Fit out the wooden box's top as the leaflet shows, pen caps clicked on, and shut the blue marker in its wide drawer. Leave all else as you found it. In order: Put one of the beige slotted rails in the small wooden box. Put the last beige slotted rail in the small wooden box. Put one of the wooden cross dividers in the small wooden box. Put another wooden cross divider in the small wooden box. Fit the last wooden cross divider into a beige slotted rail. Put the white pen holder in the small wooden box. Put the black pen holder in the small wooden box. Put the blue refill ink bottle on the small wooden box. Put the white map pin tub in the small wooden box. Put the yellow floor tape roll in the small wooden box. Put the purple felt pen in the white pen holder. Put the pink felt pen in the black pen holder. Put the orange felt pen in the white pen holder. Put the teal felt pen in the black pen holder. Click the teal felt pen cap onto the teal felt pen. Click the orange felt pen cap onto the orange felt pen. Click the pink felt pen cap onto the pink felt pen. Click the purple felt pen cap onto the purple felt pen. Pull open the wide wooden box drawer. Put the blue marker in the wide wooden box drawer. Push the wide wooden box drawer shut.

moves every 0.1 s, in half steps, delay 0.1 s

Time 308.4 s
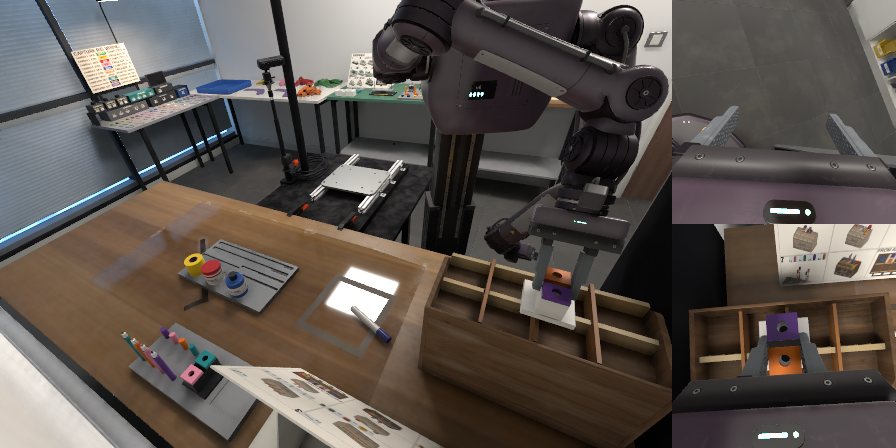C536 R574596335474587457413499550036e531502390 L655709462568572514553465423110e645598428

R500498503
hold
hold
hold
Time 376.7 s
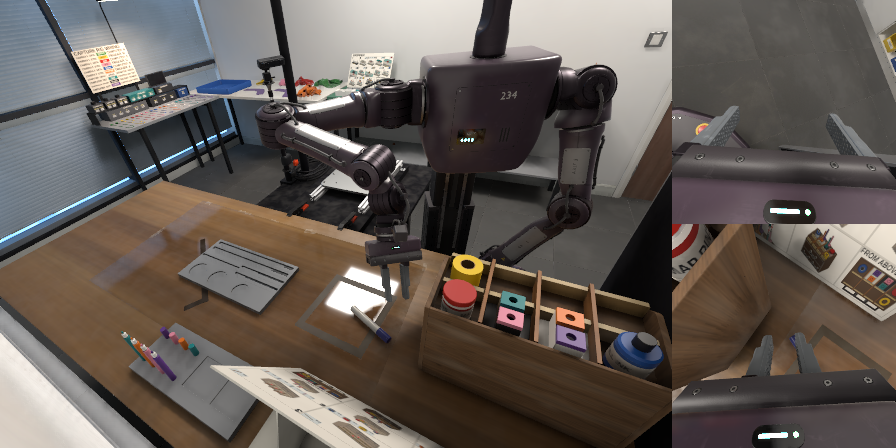C536 R517629363502585448401493485028e456554442 L655736462568572514553464423110e645626428

R417504486494516503500
R405504484493518501500
R399504484493516501500
R399502484494516503500
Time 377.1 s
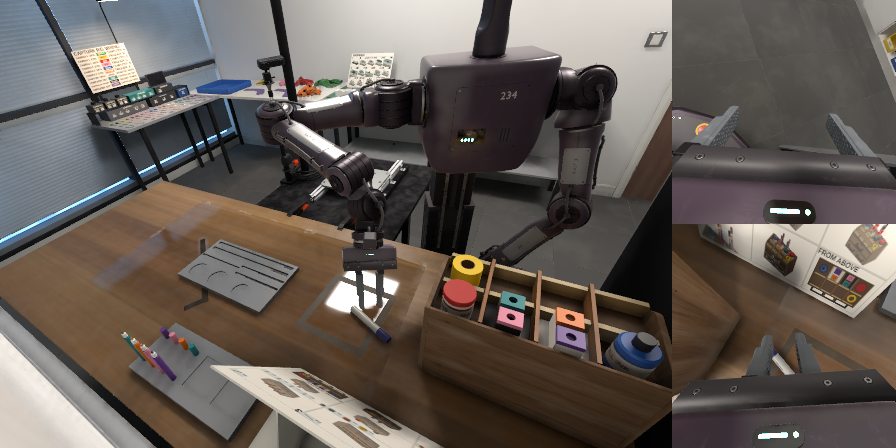C536 R499630360495583445400492498028e454555452 L655736462568572514553464423110e645626428

R400502485494514503500
R400502488493514501500
R399502489493514501500
R399500489493514501500
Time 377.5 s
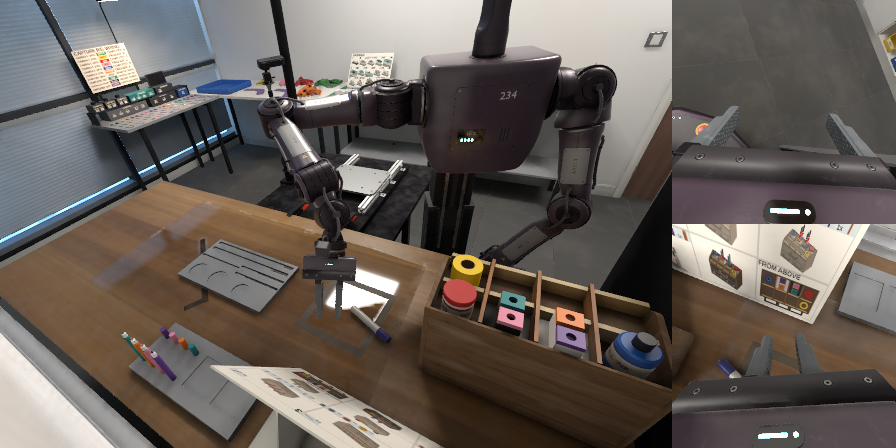C536 R476631356488581442401492509028e453555462 L655736462568572514553464423110e645626428

R398500492493514501500
R400498494493514501500
R400498494492514500500
R400498494492514500500
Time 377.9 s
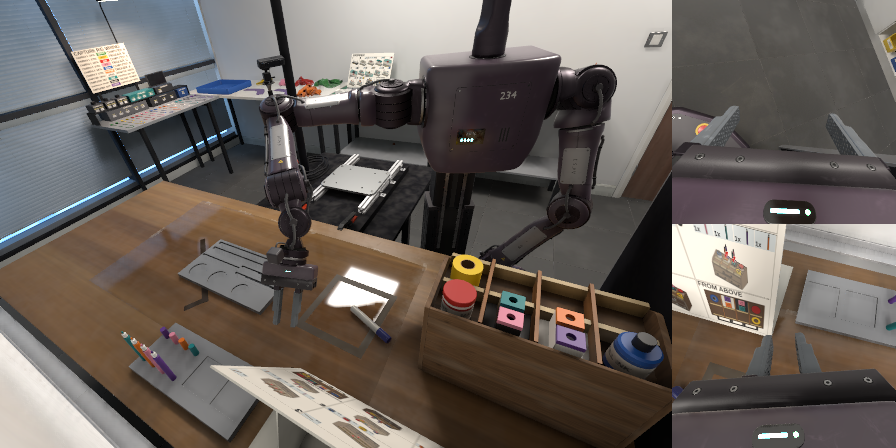C536 R453632354481578440402492520028e453555467 L655736462568572514553464423110e645626428

R398498495491512502500
R400498496491512502500
R398498498492514500500
R398498498492514500500
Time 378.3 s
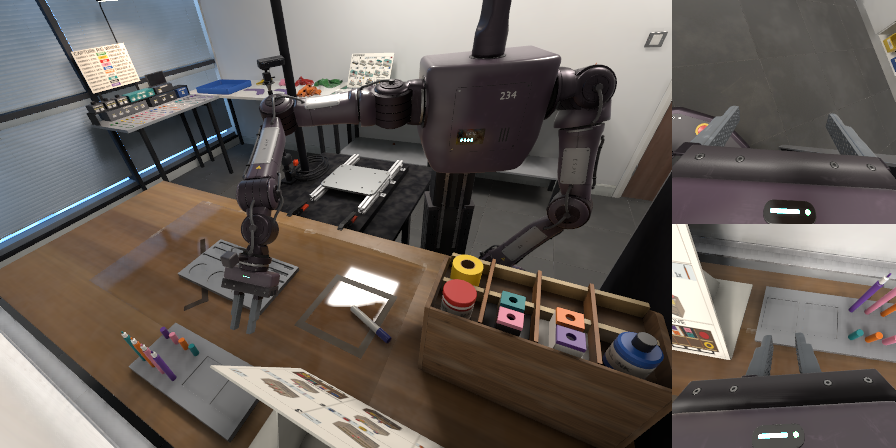C536 R430632352475574437405493530028e453555467 L655736462568572514553464423110e645626428

R401498498490514501500
R400498496490514501500
R405500497490514501500
R415500496487512501500e499506463
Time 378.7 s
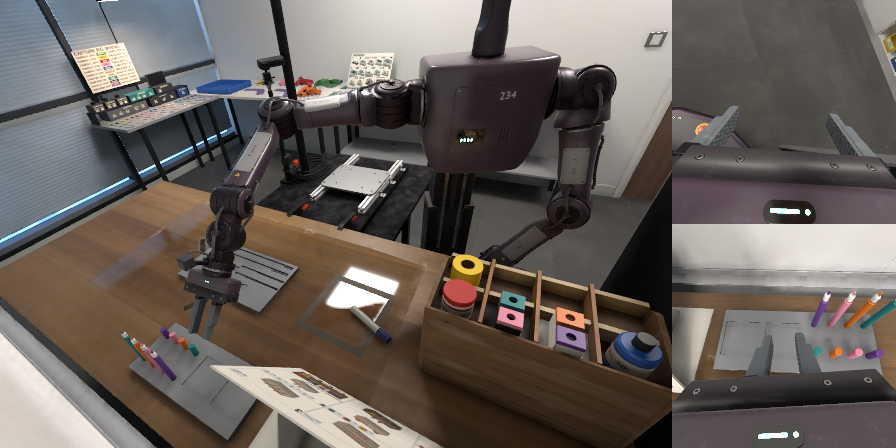C536 R407632351469570435409496540028e453556462 L655736462568572514553464423110e645626428

R437504495490510501500e499506463
R462504491493510501500e502504466
R485502492494506500500
R497498500
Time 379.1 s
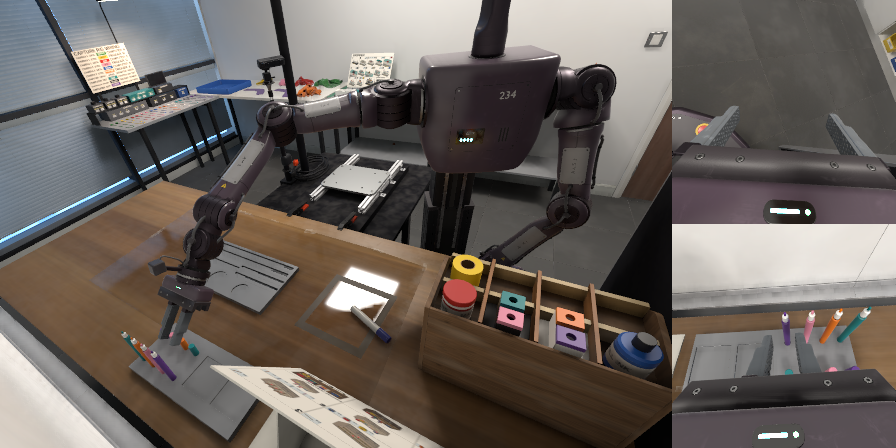C536 R392634349463565433412499548028e454557455 L655736462568572514553464423110e645626428

hold
hold
hold
hold
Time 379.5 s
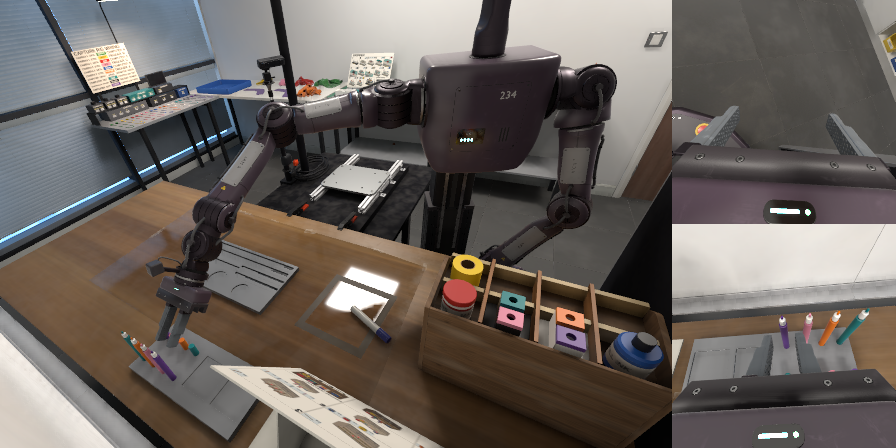C536 R391634349463564433413500549028e454557454 L655736462568572514553464423110e645626428

hold
R504498502
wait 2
R503498500
R499502496
R496506490
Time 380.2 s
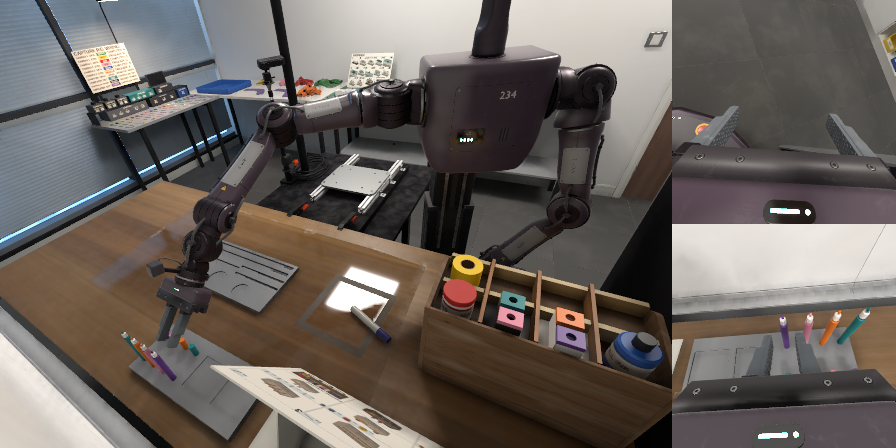C536 R391634348463564433413500549028e454558454 L655736462568572514553464423110e645626428

R491516481
R489522475
R490520477
R491516484
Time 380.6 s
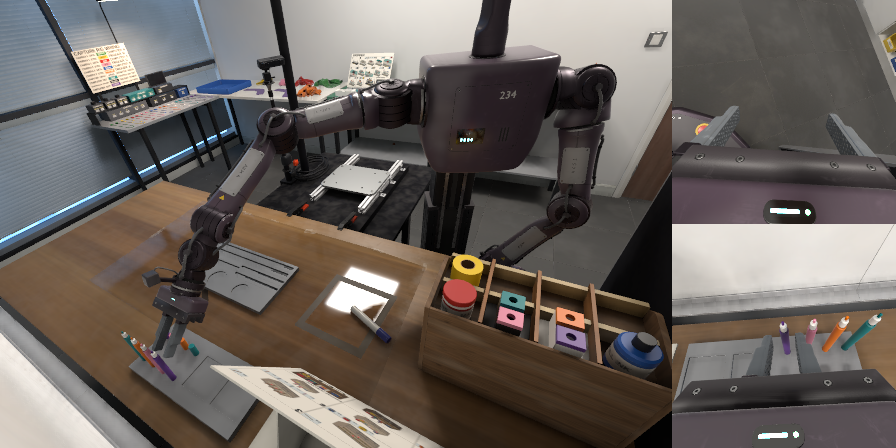C536 R389638344463564433413500548028e455560447 L655736462568572514553464423110e645626428

R495510491
R499502496
R501498499
hold
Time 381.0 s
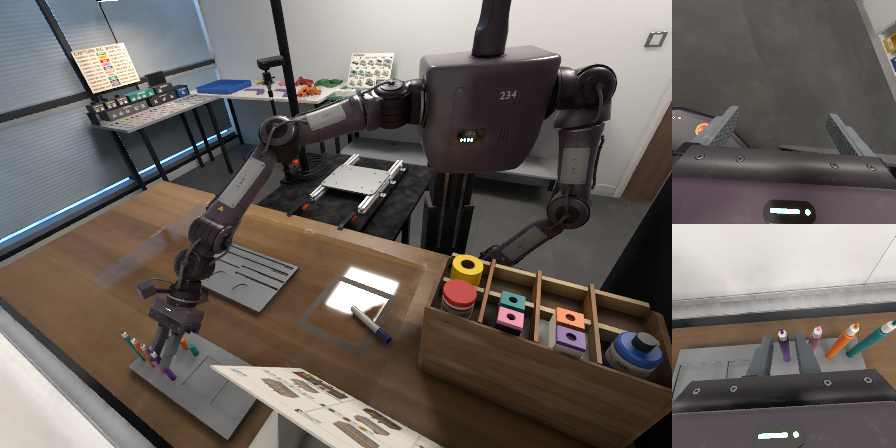C536 R387641341463564433413500548028e456562441 L655736462568572514553464423110e645626428

hold
R503498503501500501472
hold
hold
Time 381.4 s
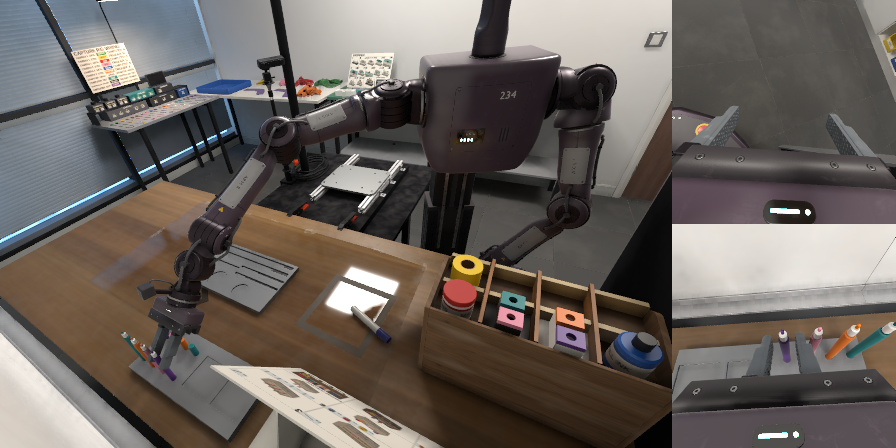C536 R387641341463564433413500548028e457563441 L655736462568572514553464423110e645626428

hold
hold
hold
hold
